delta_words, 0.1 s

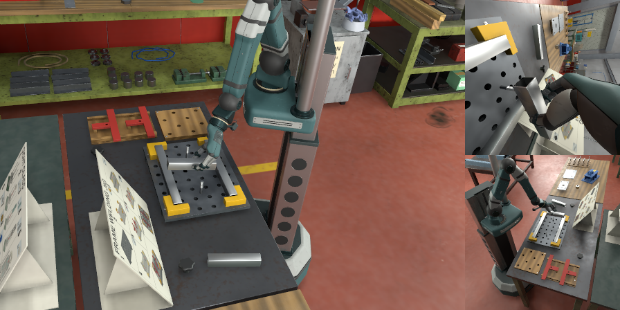R -20 1042 1276, -64 76 -8, 21 7 -98, 24, tips 15 25 125, 24 65 125, 7 64 125. Base. Camera 1196, 6 61 79, 100 -10 0

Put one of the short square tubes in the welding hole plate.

R away 1 tipaway 0 close 15t501528491i497487496m498485492 B502500513
